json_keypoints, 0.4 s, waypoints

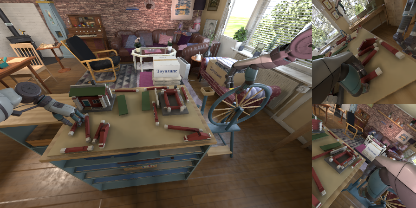R 600 -421 1133, 0 0 -100, 98 18 0, 30, tips 21 33 153, 29 83 154, 5 83 154. L 664 439 892, 0 0 -100, 0 100 0, 30, tips 21 -33 153, 30 -84 155, 5 -83 154. Base. Head -6 42. Camera 214 -9 1414, 74 -8 -67, -11 -99 0
{"right": {"points": [600.0, -420.6, 1253.2, 574.8, -425.1, 1133.3, 624.3, -416.3, 1133.1], "thumb": [21.2, 32.6, 153.0], "index": [29.4, 83.1, 154.2], "middle": [5.3, 83.3, 154.4]}, "left": {"points": [664.5, 438.8, 1012.0, 664.2, 464.6, 892.2, 664.2, 414.2, 891.9], "thumb": [21.2, -32.7, 153.0], "index": [29.9, -83.7, 154.9], "middle": [5.5, -83.4, 154.2]}, "base": [0.0, 0.0, 0.000], "head": [-0.106, 0.735]}

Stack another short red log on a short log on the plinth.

{"right": {"points": [599.0, -420.8, 1253.3, 574.2, -425.5, 1133.2, 624.3, -415.8, 1133.3], "thumb": [21.3, 32.0, 153.0], "index": [29.4, 82.5, 154.6], "middle": [5.3, 83.1, 154.3]}, "left": {"points": [663.9, 439.8, 1010.0, 664.1, 460.5, 890.0, 664.3, 418.3, 890.1], "thumb": [21.2, -37.7, 153.0], "index": [29.9, -77.7, 153.9], "middle": [5.5, -78.4, 154.2]}, "base": [0.0, -0.5, 0.000]}
